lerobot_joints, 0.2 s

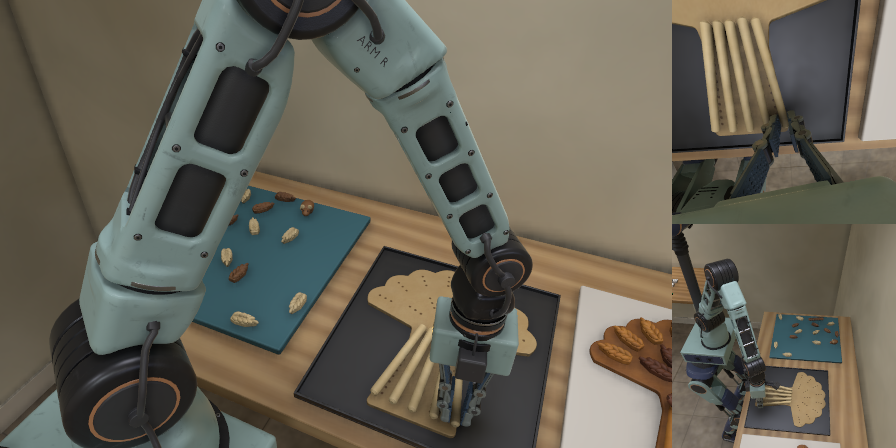R joints 34 25 -12 127 11 28 -67, 297 -267 38, 0 0 -100, 20 -98 1, 15. Torso joints 385. Base. Camera -148 -301 674, 72 35 -60, 43 -90 -1
{"j1.pos": 34.2, "j2.pos": 25.2, "j3.pos": -12.2, "j4.pos": 127.4, "j5.pos": 11.1, "j6.pos": 27.9, "j7.pos": -66.6, "grip.pos": 11, "t1.pos": 384.8, "forward.pos": 0.0, "left.pos": 0.0, "turn_left.pos": 0.0}

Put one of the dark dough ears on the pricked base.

{"j1.pos": 32.8, "j2.pos": 22.3, "j3.pos": -13.2, "j4.pos": 127.4, "j5.pos": 9.8, "j6.pos": 30.8, "j7.pos": -65.1, "grip.pos": 11, "t1.pos": 384.8, "forward.pos": 0.0, "left.pos": 0.0, "turn_left.pos": 0.0}
